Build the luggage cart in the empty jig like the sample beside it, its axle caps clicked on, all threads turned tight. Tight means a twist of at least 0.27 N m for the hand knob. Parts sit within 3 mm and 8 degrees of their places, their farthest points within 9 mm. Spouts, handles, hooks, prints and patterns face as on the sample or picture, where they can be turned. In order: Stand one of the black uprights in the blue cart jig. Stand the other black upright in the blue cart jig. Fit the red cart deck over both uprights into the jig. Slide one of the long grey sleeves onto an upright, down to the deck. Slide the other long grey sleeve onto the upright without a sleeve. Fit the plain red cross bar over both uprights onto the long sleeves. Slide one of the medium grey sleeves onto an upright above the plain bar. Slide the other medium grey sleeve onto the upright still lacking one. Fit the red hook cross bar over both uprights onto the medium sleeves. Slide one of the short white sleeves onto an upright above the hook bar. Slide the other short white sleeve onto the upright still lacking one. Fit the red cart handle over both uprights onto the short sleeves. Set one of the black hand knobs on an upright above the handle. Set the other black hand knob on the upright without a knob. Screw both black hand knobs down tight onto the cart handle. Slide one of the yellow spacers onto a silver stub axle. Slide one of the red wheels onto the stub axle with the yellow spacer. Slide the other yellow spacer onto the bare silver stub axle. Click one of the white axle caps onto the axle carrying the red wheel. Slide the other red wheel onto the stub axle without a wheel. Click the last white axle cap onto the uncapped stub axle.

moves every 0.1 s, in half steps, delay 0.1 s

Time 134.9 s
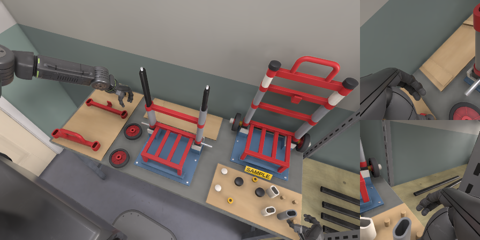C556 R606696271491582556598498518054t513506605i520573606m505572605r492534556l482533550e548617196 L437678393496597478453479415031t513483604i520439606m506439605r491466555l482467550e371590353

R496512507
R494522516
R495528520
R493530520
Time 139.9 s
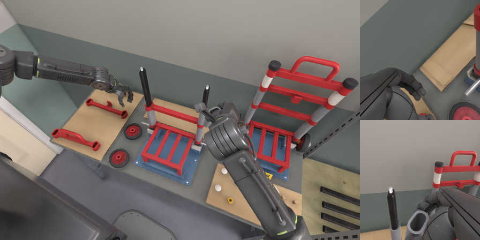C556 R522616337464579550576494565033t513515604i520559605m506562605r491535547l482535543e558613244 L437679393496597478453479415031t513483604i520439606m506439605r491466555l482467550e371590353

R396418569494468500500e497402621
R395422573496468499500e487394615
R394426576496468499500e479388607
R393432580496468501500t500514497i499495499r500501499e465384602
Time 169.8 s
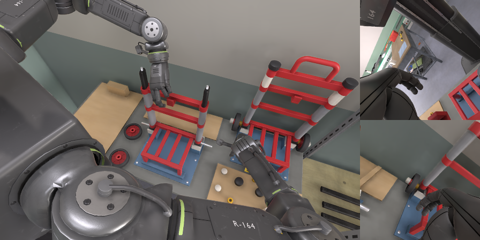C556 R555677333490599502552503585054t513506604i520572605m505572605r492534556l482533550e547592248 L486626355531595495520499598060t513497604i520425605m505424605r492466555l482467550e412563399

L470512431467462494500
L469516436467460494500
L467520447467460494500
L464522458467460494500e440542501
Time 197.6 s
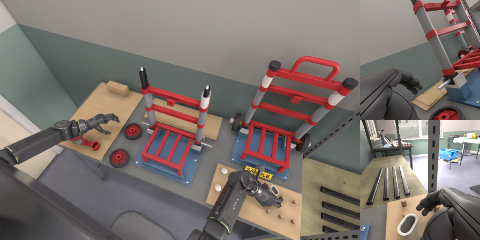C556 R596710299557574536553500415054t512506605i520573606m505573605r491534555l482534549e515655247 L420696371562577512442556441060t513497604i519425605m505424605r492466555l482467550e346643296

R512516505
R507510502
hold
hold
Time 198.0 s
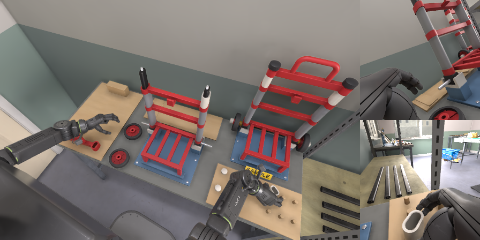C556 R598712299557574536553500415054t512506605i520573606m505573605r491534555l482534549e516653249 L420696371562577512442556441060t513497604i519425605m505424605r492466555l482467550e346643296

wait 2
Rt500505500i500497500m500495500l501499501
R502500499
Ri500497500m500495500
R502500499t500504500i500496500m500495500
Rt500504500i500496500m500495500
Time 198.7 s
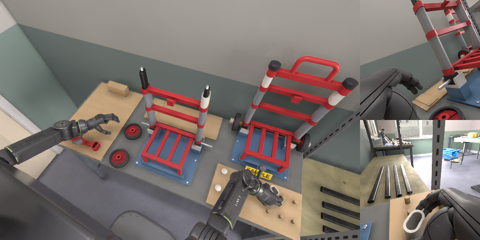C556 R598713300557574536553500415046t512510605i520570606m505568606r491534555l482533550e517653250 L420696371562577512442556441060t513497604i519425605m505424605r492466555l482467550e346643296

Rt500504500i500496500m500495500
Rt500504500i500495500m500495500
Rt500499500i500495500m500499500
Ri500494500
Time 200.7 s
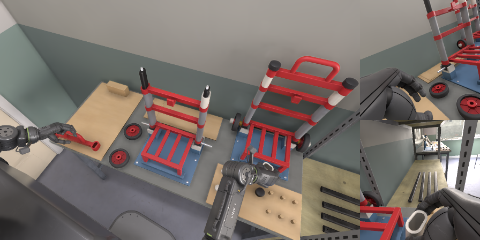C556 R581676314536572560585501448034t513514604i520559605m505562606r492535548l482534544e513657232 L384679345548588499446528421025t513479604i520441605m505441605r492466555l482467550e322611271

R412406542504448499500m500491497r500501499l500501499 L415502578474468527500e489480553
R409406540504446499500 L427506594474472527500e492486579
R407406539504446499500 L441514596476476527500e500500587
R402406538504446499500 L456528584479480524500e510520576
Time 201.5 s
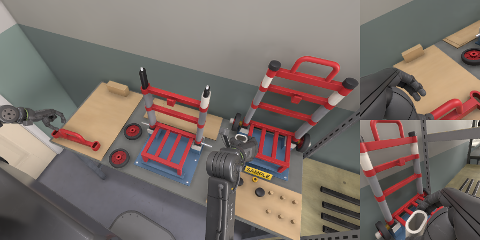C556 R548644328496568573600501505034t513514604i520559605m505562605r492536547l482535543e523653230 L364687367526595486466496406029t513482604i520440605m505440605r492466555l482467550e323614288

R429436521502464499500e650386496 L504518499e508520500
R423434520501460502500e621392514
R410424526501456502500e589408539
R399416533501450502500e565422557 L499502498
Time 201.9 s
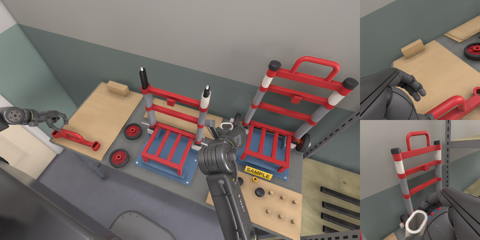C556 R535633332481567571597500526034t513514604i520559605m505562605r492536547l482535543e543637231 L365690367525596486467495406029t513482604i520440605m505440605r492466555l482467550e324616288

R394412538502450501500e546432573
R394412545502448501500e538428581
R393412549502448499500e536416588
R394416553500448500500e531404593
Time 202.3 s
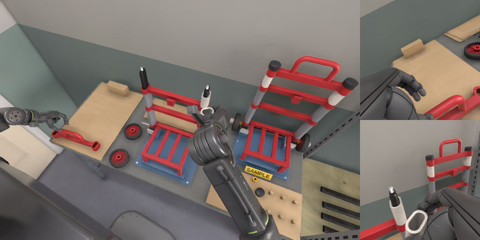C556 R519621337464567565588500548034t513514604i520559605m505562605r492536547l482535543e549629240 L365691367525596486467495406029t513482604i520440605m505440605r492466555l482467550e324617288

R393418557499448498500e525394597
R395420563498448499500e514388600
R397424571498448499500e503382598
R397430581497450497500e482398604
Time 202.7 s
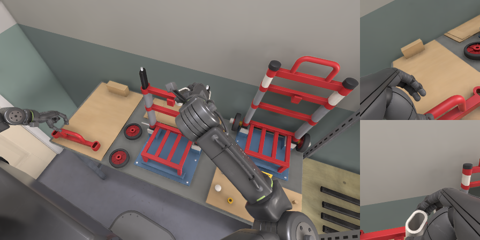C556 R499608347446568550568499574034t513514604i520559605m505562605r492536547l482535543e553609260 L365690367525596486467495406029t513482604i520440605m505440605r492466555l482467550e324617288

R400438591495452495500e461420610
R404448600494452493500e437440616
R407458603494454493500e424450613
R414468599494458493500
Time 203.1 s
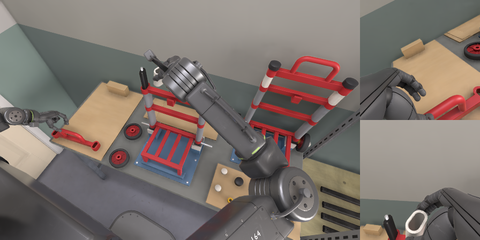C556 R482599361438572531545501589034t513514604i520559605m505562605r492536547l482535543e545597277 L365691367525596486467495406029t513482604i520440605m505440605r492466555l482467550e324616288

R428480587497466495500
R445498566497474497500
R463514547499482498500
R482524525
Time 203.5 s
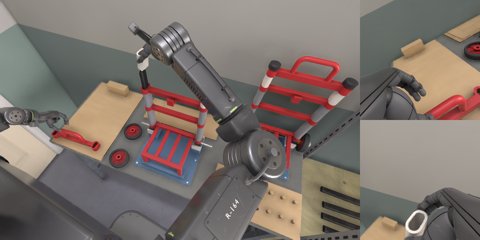C556 R470597374435575516526502596034t513514604i520559605m505562605r492536547l482535543e534594289 L364691368525596486467495406029t513482604i520440605m505440605r492466555l482467550e324616288

R492526510
R501518502500500500500
hold
R501500498
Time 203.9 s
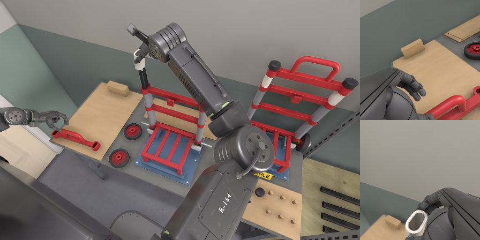C556 R468601376435575514523502597034t513514604i520559605m505562605r492536547l482535543e533596290 L365690367525596486467495406029t513482604i520440605m505440605r492466555l482467550e324616288

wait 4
R503498495 L501496498
hold
hold
hold
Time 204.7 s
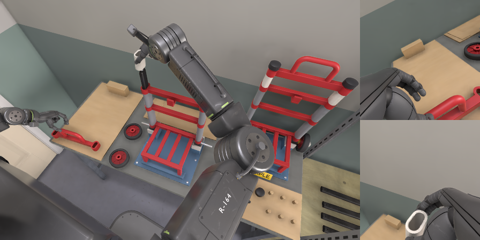C556 R469601376435575514524503597034t513514604i520559605m505562605r492536547l482535543e533596290 L365690368525596486467495406029t513482604i520440605m505440605r492466555l482467550e324616288

R499496496498496492500 L503506495
R498496499494492485500 L504514493
R498496501492488479500 L508526492
R498498501492488479500 L508532492
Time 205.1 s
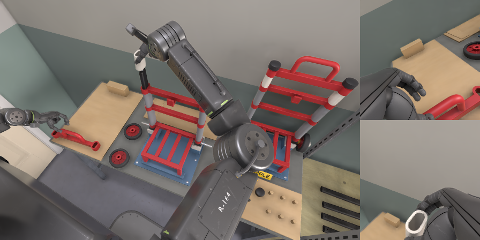C556 R468601377439579510521504598034t513514604i520559605m505562605r492536547l482535543e532593291 L365692367525596486467495406029t513482604i520440605m505440605r492466555l482467550e324617288

R500500500494490485500 L510534491
R499504498 L510534491
R501510496 L510526491
R501514496 L507520494
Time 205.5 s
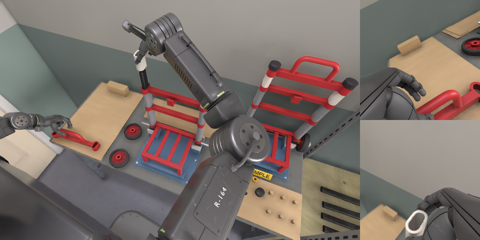C556 R468602377444583505516505598034t513514604i520559605m505562605r492536547l482535543e530591292 L366698366525596486467495406029t513482604i520440605m505440605r492466555l482467550e326620288

R501516496
R501520496
R501522496
R501526498
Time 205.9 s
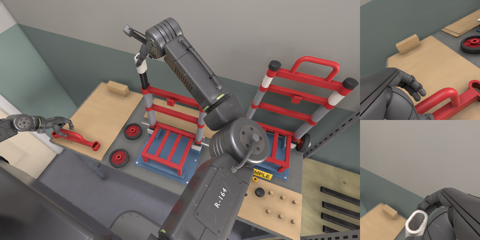C556 R468605377444583505516505599034t513514604i520559605m505562605r492536547l482535543e530593292 L367700366525596486467495406029t513482604i520440605m505440605r492466555l482467550e326621288

R501536498
R501554498 L501500498
R501568498e504532491
R501574496
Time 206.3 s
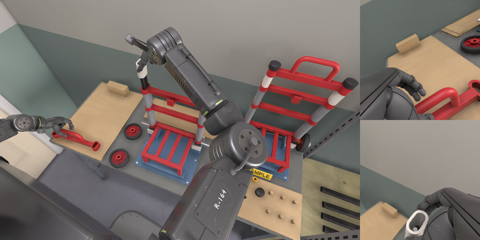C556 R468611377444583505516505599033t513514604i520559605m505562605r492536547l482535543e530596292 L367700366525596486467495406029t513482604i520440605m505440605r492466555l482467550e326621288

R501570496
R500558494
R501542496
R501528496
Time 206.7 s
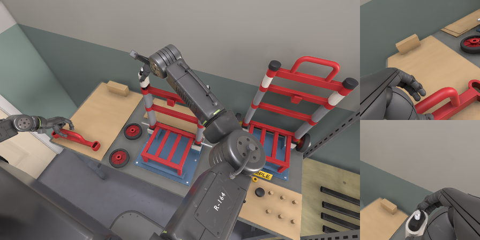C556 R468622377444583505516505599034t513514604i520559605m505562605r492536547l482535543e531602290 L367700366525596486467495406029t513482604i520440605m505440605r492466555l482467550e326621288

R501516496
hold
hold
hold
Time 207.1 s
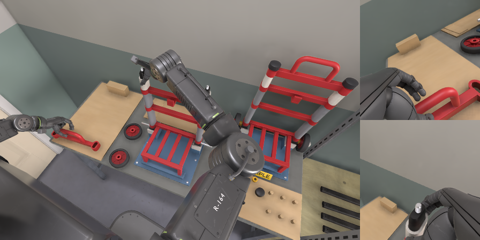C556 R468625377444583505517505599034t513514604i520559605m505562605r492536547l482535543e531603289 L367700366525596486467495406029t513482604i520440605m505440605r492466555l482467550e326621288

hold
R503498497t500508499i499497499m500495499 Lt500495500i500504500m500505500
R505498497t499500500i500499500m500499500
Rt500499500i500501500m500501500 L501500496t500495500i500504500m500505500
Rt500499500i500502500m500502500 Lt500496500i500504500m500505500
Rt500498500i500502500m500502500 Lt500497500i500504500m500505500
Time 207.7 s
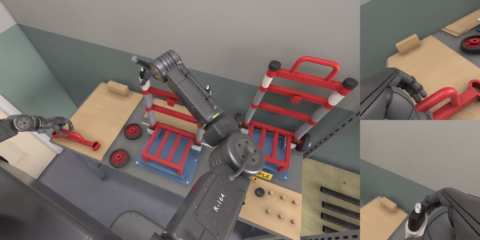C556 R469625377444583505517505599037t513512605i520560605m505563605r492536547l482535543e531603289 L367700366525596486467495406019t513477604i520444605m505445605r492466555l482467550e326621288

Rt500497500i500503500m500503500 Lt500497500i500504500m500505500
Rt500493500i500511500m500508500r500500502l500499503 Lt500496500i500504500m500499500
Ri500511500r500499503 Lt500501500i500504500
Rt500497500r500498504l501498505 Lt500497499i500501500m500503499
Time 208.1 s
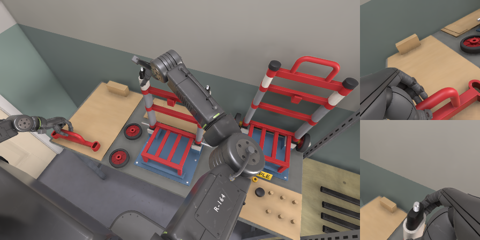C556 R469625377444583505517505598044t513509605i520565605m505567605r492536548l482535543e531603289 L367700366525596486467495406014t513475605i520448605m505448606r492466555l482467550e326621288

Rm500502500r500499505l500500503 Lt500490497i499504499m500507498r500500498l500500498
Rr500500503l500500502 Lt501482494i499506497m500510496
R503496497r500501503l500500501 L501496498t502481494i499508497r500500497l501500498
R513492494r500500502l500500501 L501486498m499509496l501500498
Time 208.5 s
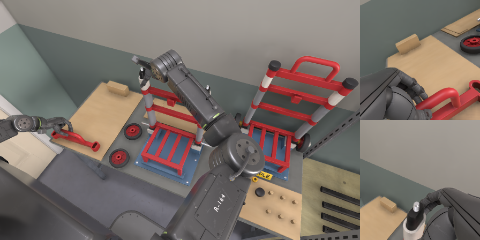C556 R469625377444583505517505598054t513506605i520573605m505572605r492534553l482534548e531603289 L367700366525596486467495406012t513474604i519449605m506449605r492466554l482467549e326621288

R527488493501500502500 L502472499r500500498
R544482493503498503500l500500501 L508450498r500500498l500500498
R559478489l501499502 L518432499r500500498l500500498
R574474483504496501500r500500501 L546416500498502501500
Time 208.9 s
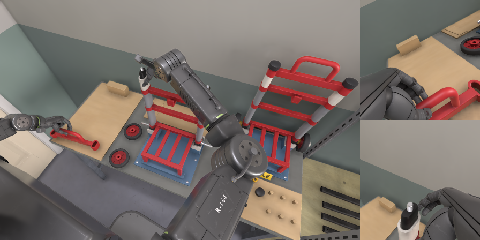C556 R472623376444583505516505599054t513506605i520573605m505572605r492534555l481534549e533603288 L367697366525596486467495406012t513473604i520449605m505449605r492466552l483467547e325620288

R585474469503496495500 L573410503498504501500t501483494r499500498l500500498
R592480447507494488500e561488442 L599412505498506501500
R589488423511492479500e571486425 L616416507498506501500
R578502397515490469500 L624418507499506502500r500499498l500499499
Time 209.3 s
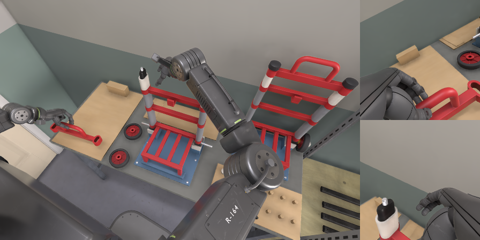C556 R484620373445583506514502599054t513506605i520573605m505572605r492534556l482533550e540602282 L376684367524596485466494406012t513473604i520449605m505449605r492466549l482467545e324615290

R562514376517488462500 L626418506499506502500
R549530365518486458500 L623416503499506502500
R540542363518484458500 L618412502498506501500
R543554371515484461500 L614406499498504501500
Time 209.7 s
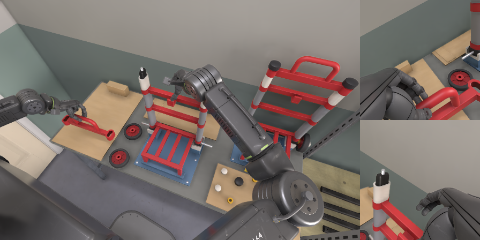C556 R497622353464592513507489599054t513506605i520573605m505572605r492534556l482533550e555602261 L399670368522596483462492408012t513473604i520449605m505449605r492465548l482466544e327614304

R549568380508484467500 L609400496496502501500
R562580397501486473500 L604396495496502501500
R574590412497488480500 L602392494e560514586
R583598431492490486500 L599388492496502499500e567510588
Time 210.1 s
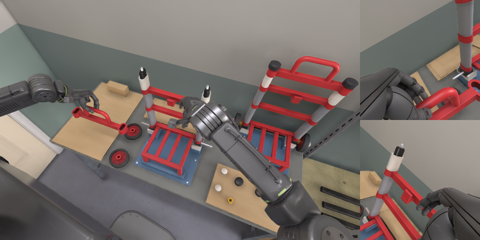C556 R506633335480597515496484599054t513506605i520573605m505572605r492534556l482533550e560603242 L416654368521596481461490408012t513473604i520449605m505449605r492465548l482466543e334614318

R589602446488492493500 L597384491e574498592
R593604461482494496500 L594382490496500499500e577476596
R596606471482496501500 L593380490e574438599
R597608476482496501500 L590378489496500499500e567398596
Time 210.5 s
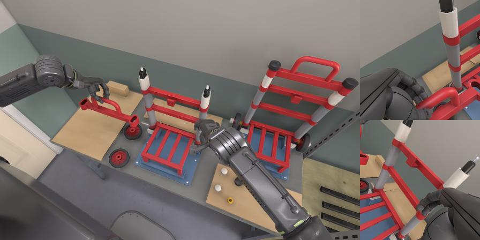C556 R519648327484598509492489599054t513506605i520573605m505572605r492534556l482533550e561604232 L430639367520596479461488409012t513473604i520449605m505449605r492465548l482466543e343613329

R598606478484498500500 L588378489e569374587
R597606476485496498500 L586378490e567364573
R598604472489496497500e496514501 L587378492498498501500e576364561
R598604470492494492500 L589380491e581370549
